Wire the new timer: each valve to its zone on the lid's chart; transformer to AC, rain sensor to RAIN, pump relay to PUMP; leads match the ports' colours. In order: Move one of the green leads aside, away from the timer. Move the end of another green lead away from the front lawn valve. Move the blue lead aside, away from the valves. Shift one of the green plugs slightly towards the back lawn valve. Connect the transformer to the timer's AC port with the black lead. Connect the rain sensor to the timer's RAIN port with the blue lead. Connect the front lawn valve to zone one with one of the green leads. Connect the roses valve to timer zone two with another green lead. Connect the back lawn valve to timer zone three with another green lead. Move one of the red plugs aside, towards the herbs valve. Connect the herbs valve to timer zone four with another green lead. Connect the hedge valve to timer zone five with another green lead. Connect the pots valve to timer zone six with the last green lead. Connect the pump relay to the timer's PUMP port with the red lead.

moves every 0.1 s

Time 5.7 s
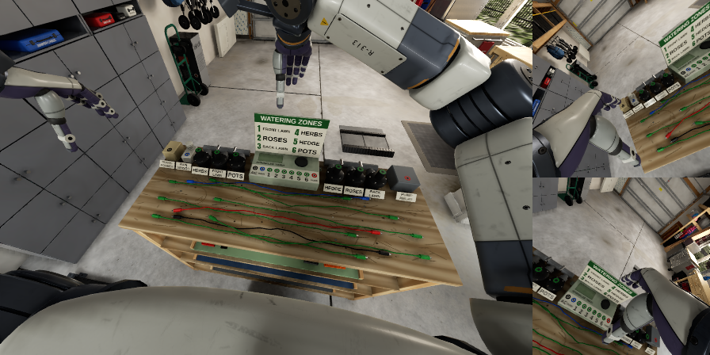C553 R506556359500600500510500599096t515488623i521606624m504606625r487607622l472604602e577537309 L402562324500600500490500401096t515512623i521394624m504394625r487393622l472396602e362565248 E506552

hold
hold
hold
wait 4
Lm500502500
Li498500500m500519499r500511501l500502501
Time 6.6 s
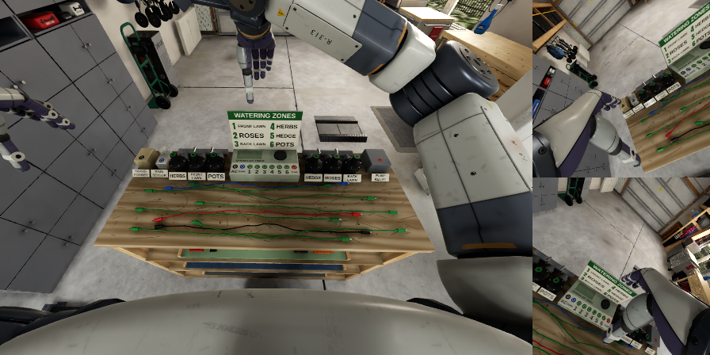C554 R492555359500600500500500600096t515488623i521606624m504606625r487607622l472604602e569537317 L393561314500600500500500400096t515512623i521394624m504394625r487393622l472396602e361565234 E500553

Li496500500m500544485r500542494l502524507
Li495500500m502555462r502563467l506554496
Lm502541456r503551448l507561468
Li498500500m502518469l505539455
Ll501512464
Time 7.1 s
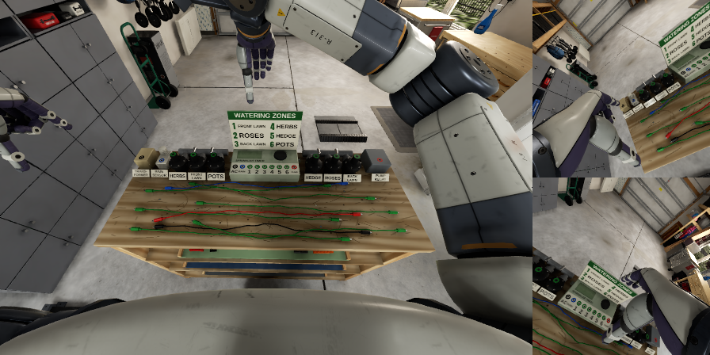C554 R492555359500600500500500600096t515488623i521606624m504606625r487607622l472604602e569537317 L393561314500600500500500400071t515512623i516396624m506456581r490460575l479462577e361565234 E500553

Lm500501494l500500486
Lm500500495r500499495l501500495
Rm500498500 Ll501499497
Ri498500500m500481499r500489501l500498501 Lr500500498l501500498
Ri496500500m500456485r500458494l502476507 Lr500500499l500499499
